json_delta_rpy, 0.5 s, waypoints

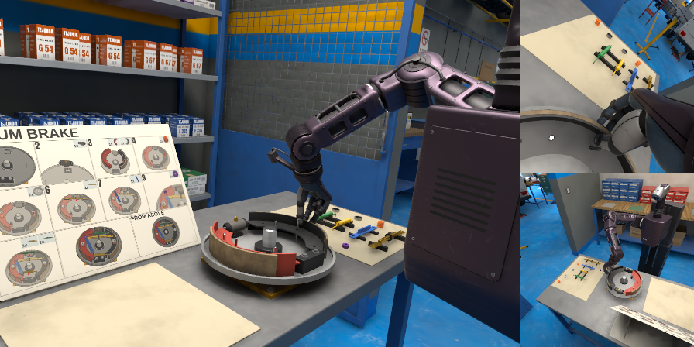R 522 -80 74, -2 20 -98, 27 -94 -20, 11, tips 13 27 104, 21 50 105, 4 51 104, -9 36 47, -18 35 43. Base. Camera -201 473 378, 84 -49 -22, -49 -87 8

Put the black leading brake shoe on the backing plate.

{"arm": {"position": {"x": 0.1, "y": -1.6, "z": 6.3}, "grip": 0.26, "thumb": {"thumb_x": 0.1, "thumb_y": -5.7, "thumb_z": -0.1}, "index": {"index_x": -0.9, "index_y": 4.8, "index_z": 1.1}, "middle": {"middle_x": 1.3, "middle_y": 4.8, "middle_z": 1.0}, "ring": {"ring_x": 0.1, "ring_y": -2.0, "ring_z": 7.8}, "little": {"little_x": 0.8, "little_y": -2.7, "little_z": 6.9}}}
